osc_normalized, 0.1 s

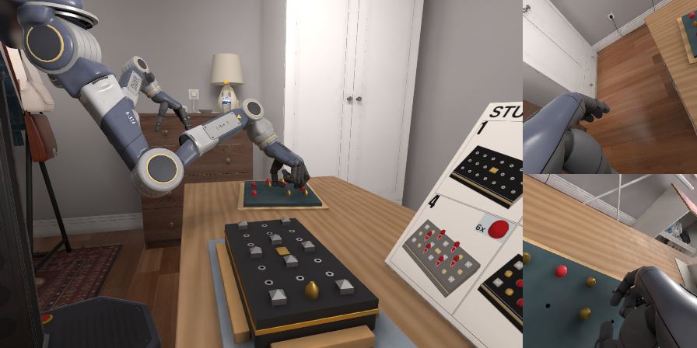R 586 -317 39, 0 -1 -100, 70 -72 0, 12, tips 17 28 106, 17 66 108, 6 43 74, -10 40 66, -21 39 59. L 402 175 194, 0 -1 -100, -100 0 0, 96, tips 15 12 123, 21 -106 124, 4 -106 125, -13 -107 122, -28 -104 102. Base. Camera 108 -942 248, 51 83 -21, 85 -52 0

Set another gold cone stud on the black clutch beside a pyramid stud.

[0.024, 0.033, -0.010, 0.000, 0.000, 0.000, 0.75, 0.000, 0.000, 0.000, 0.000, 0.000, 0.000, 0.000, 0.000, 0.000, 0.000, 0.000, 0.000, 0.000, 0.000, 0.000, 0.000, 0.000, 0.000, 0.000, 0.000, 0.000, -1.00, 0.000, 0.000, 0.000, 0.000, 0.000, 0.000, 0.000, 0.000, 0.000, 0.000, 0.000, 0.000, 0.000, 0.000, 0.000, 0.000, 0.000, 0.000]
